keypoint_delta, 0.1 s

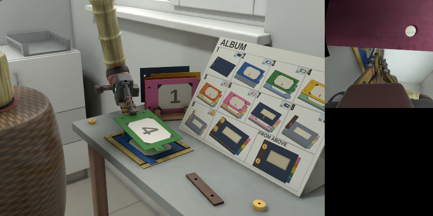R -89 389 949, 25 16 -95, 11 -98 -14, 1. Base. Camera 452, 0 37 93, 100 0 0

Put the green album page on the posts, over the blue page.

R501518498500497501499506502
